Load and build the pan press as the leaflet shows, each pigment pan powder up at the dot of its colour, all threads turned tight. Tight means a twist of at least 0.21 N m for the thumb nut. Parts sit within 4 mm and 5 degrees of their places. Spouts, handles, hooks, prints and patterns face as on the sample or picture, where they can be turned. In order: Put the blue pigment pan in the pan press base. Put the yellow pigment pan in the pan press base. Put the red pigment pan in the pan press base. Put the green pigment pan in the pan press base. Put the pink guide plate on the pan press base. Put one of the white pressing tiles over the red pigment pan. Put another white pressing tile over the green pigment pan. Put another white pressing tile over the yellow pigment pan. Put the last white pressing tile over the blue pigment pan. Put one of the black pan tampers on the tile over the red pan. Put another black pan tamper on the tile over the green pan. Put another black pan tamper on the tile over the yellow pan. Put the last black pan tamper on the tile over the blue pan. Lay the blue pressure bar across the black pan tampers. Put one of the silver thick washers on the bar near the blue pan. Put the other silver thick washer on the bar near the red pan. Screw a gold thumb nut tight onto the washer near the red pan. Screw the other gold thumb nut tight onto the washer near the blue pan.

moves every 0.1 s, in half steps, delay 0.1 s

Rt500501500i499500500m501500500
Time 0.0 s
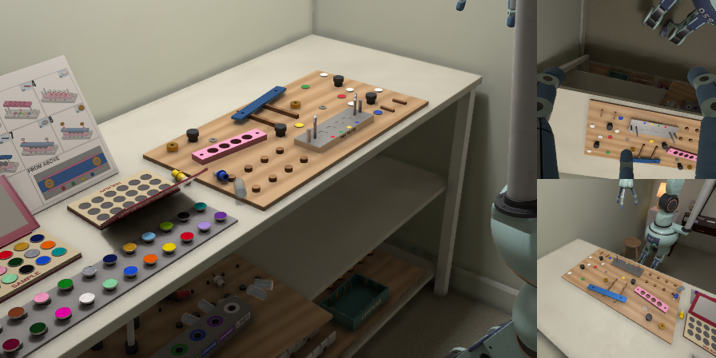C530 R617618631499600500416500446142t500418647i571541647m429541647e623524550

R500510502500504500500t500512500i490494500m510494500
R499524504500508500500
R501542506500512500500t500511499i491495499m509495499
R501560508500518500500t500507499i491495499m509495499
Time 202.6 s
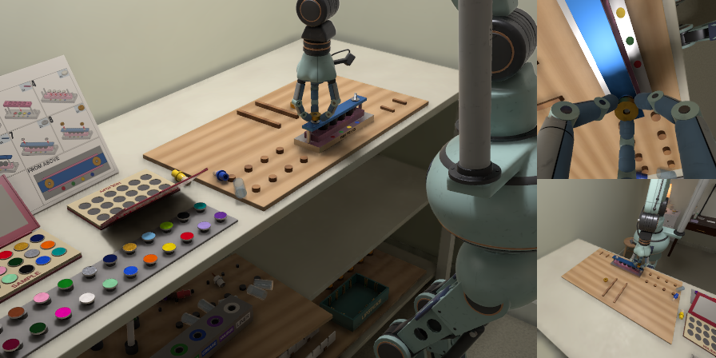C530 R519676624499600500478500402022t500481646i518508646m484510645e560538602

R498500500500612500500
R500500500500612500500i490497496
R500500502500614500500
R500500500500612500500
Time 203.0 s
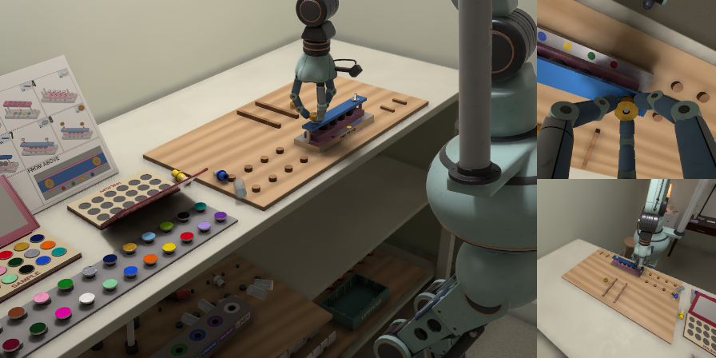C530 R519676624499600500413500450022t500481646i518508646m484510645e559539602

R500500500500612500500
R500500500500612500500
R500500500500612502500
R500500500500612502500
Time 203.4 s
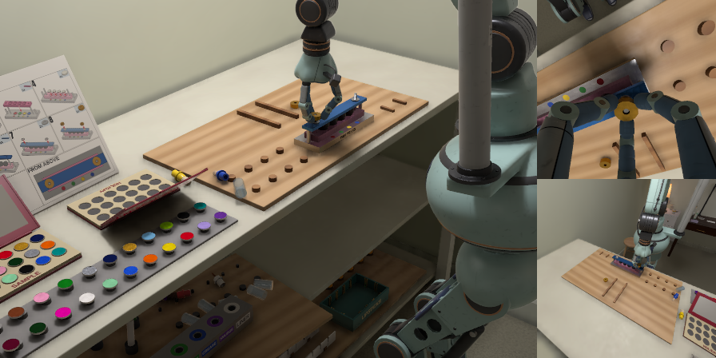C530 R519676624500600500405500531022t500481646i518508646m484510646e559539602

R500500500500612500500
R500500500498612500500
R500500500500610500500
R500500500500612500500
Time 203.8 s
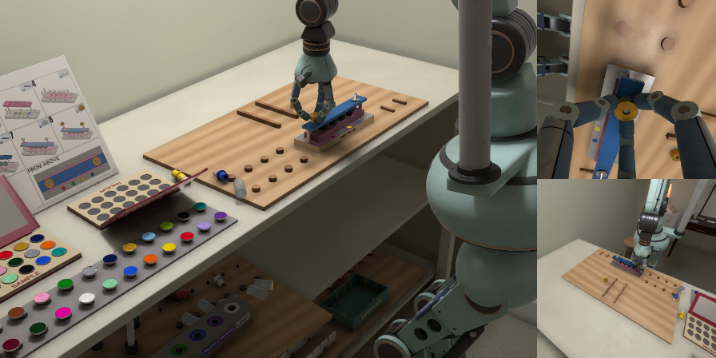C530 R519676624500600500450500586022t500481646i517508646m484510646e559539602

R500500500500612500500
R500500500500612502500
R500500500500610500500
R500500500500610500500
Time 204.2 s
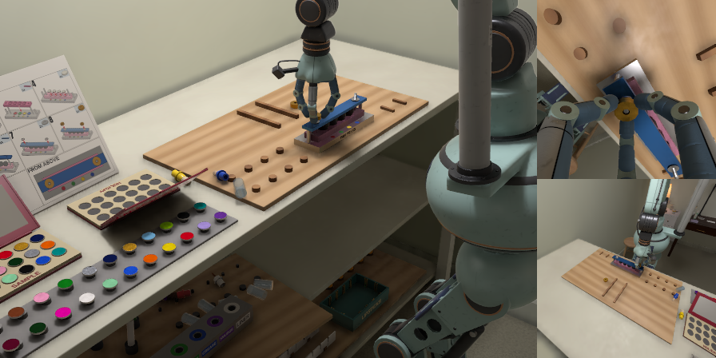C530 R519676624499600500540500592022t500481646i517508646m484510646e559539602

R498500500500612500500
R500500500500612500500
R500500500500612500500
R498500500500612500500
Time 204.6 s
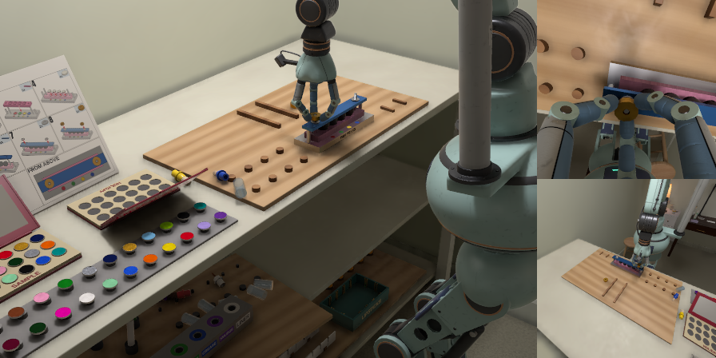C530 R519676624499600500594501533022t500481646i517508646m484510646e559539602

R498500500500606500500
R500500500502566500500
R500500500502524500500
R498500500500504500500m509494495
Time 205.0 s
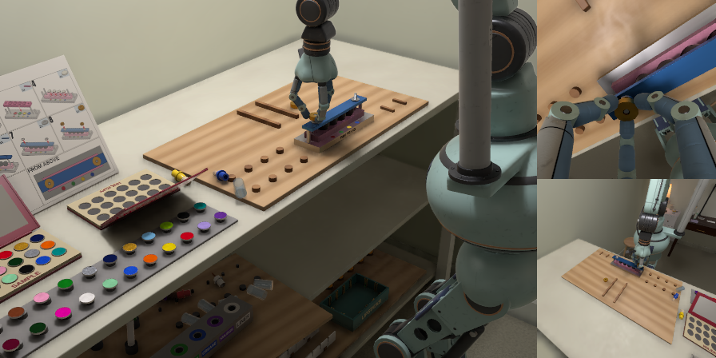C530 R519676624499600500596501473022t500481646i517508646m484510646e559539602

hold
hold
R500500500500496500500t500504499i493497497m507496497
R500500500500490500500t500501499i498499499m502499499
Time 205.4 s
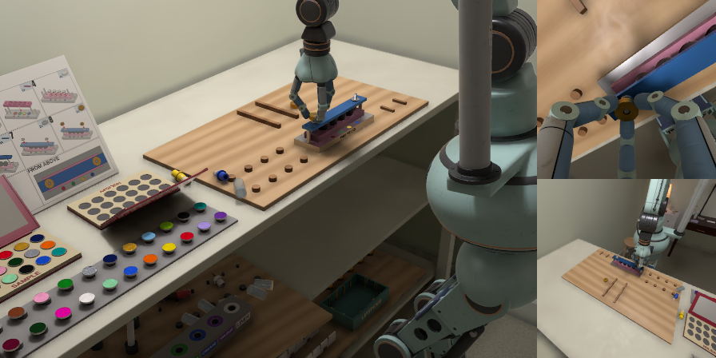C530 R519676624499600500596501473022t500481646i518509646m484510645e559539602

R498500500500478500500t500499500i501501500m499501500
R498500500500462500500t500497500i503501500m498502500
R500500500500434500500
R500500500500408500500m499501500
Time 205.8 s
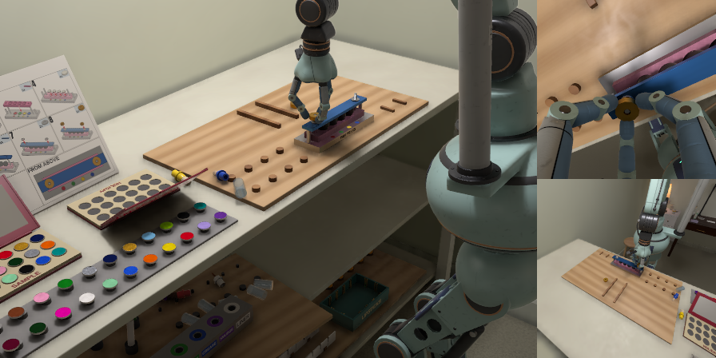C530 R518676624499600500600501495027t500479646i519510646m482511646e559539602

R500500500500396500500
R500500500500394500500
R500500500500394500500
R500500500500392500500t500499500i500501500m499500500
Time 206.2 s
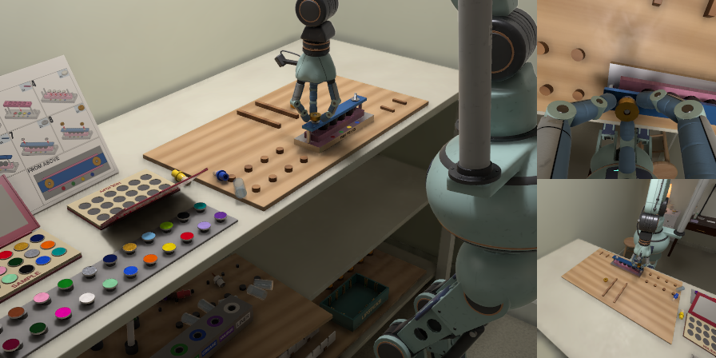C530 R519676624499600500576500566029t500478646i521510646m481512646e559539602

R500500500500392500500t500498501i500502501m498500501
R500500500500392500500
R500500500500392500500
R500500500500392500500
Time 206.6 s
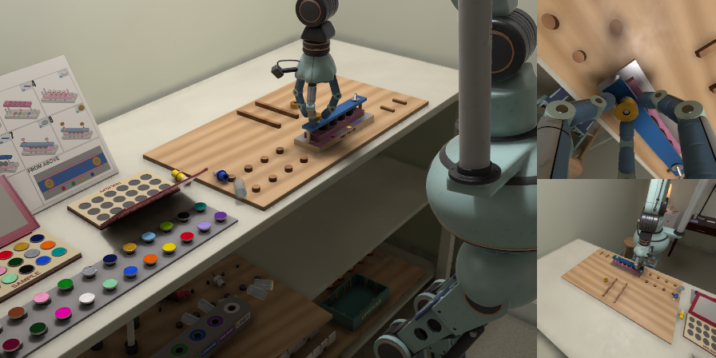C530 R518676624499600500505500600032t500476647i521511647m480512647e559539602

R500500500500394500500i500501500
R502500500500394500500
R502500500500390500500
R500500500500392500500
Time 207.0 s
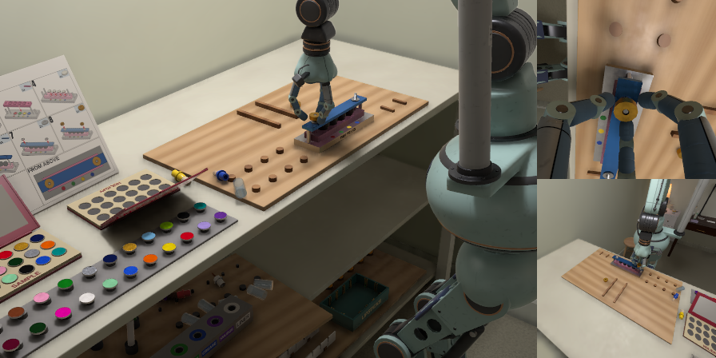C530 R519676624499600500432499573032t500476647i521512647m479512647e560539602

R500500500500394498500
R500500500500392498500m499500500
R500500500500392500500
R500500500500392500500
